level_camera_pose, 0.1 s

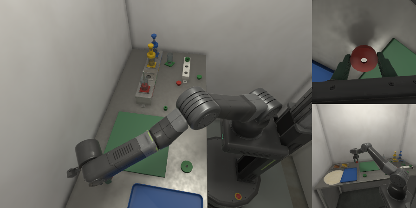R -224 757 224, 0 100 0, -50 0 87, 52. Base. Camera 824, -2 78 62, 100 2 0
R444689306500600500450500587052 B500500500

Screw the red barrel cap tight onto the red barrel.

R448682320500600500435500576042
